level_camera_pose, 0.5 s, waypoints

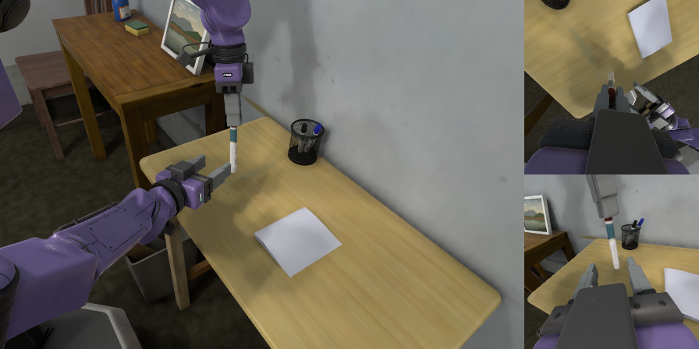R -71 489 580, 49 16 86, 87 -10 -47, 55. L -31 411 651, 10 98 -15, -4 -15 -99, 14. Camera 618, 5 66 75, 100 -7 0
R482622395549516586587490453055 L492603413510598485496485401014

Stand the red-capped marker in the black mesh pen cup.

R482622394548516586587490453055 L523582442509600499495499400000
